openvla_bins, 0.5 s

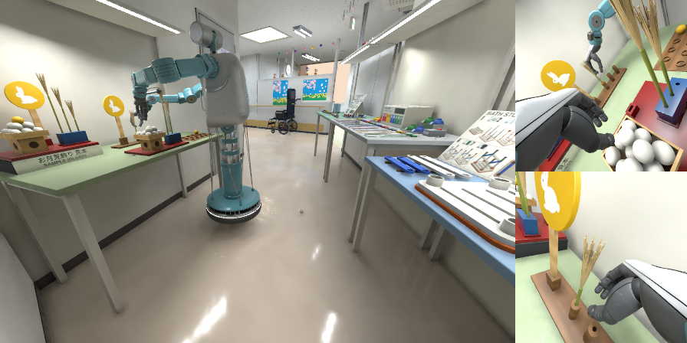R -888 -344 1378, 4 100 -1, -100 4 -7, 24, tips 15 27 124, 21 67 125, 4 66 125. L -671 -317 1104, 2 93 37, 77 22 -60, 24, tips 15 -28 124, 21 -66 125, 4 -66 125. Base. Camera 1036, -1 -93 -37

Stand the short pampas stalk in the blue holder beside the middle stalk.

130 138 104 128 128 128 64 128 128 128 128 128 128 128 128 128 128 128 128 128 128 128 64 128 128 128 128 128 128 128 128 128 128 128 128
